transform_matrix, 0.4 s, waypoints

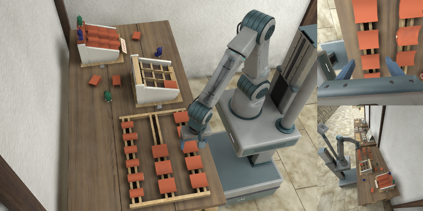R 402 204 95, 2 0 -100, 100 -6 2, 80. Base. Camera 690 795 1169, -14 -60 -79, -97 23 1
matrix: 0.057 0.998 0.022 0.402 0.998 -0.057 -0.003 0.204 -0.001 0.022 -1.000 0.095; gripper: 0.080
base: 0.000 0.000 0.000

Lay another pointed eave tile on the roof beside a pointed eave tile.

matrix: 0.057 0.998 0.007 0.406 0.998 -0.057 0.001 0.253 0.002 0.007 -1.000 0.070
